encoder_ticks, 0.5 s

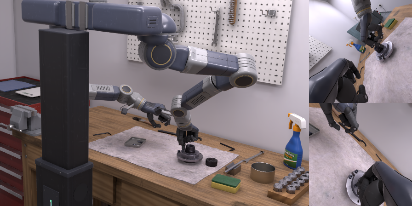R joints 38 76 -136 105 10 -50 103, 422 -121 67, 0 0 -100, 98 21 0, 0, tips 21 44 80, 16 54 126, 6 43 74, -10 40 66, -22 39 60. L joints 57 35 -90 81 91 -38 -87, 502 38 101, 40 -32 -86, -15 90 -40, 9, tips 18 -30 106, 18 -64 108, 6 -44 74, -10 -40 66, -21 -39 60. Torso joints 788. Base. Camera -932 -956 677, 78 57 -26, 60 -80 4
2483,2915,499,3245,2167,1476,3221,0,21,44,80,16,54,126,6,43,74,-10,40,66,-22,39,60,2693,2442,1023,2971,3079,1615,1061,9,18,-30,106,18,-64,108,6,-44,74,-10,-40,66,-21,-39,60,788,0,0,2048

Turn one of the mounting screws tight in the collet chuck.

2447,3061,418,3059,1982,2183,2959,0,21,44,80,18,48,125,6,43,74,-10,40,66,-22,39,60,2695,2443,1021,2975,3077,1615,1065,8,18,-31,106,18,-64,107,6,-43,74,-10,-40,65,-21,-39,60,786,0,0,2048
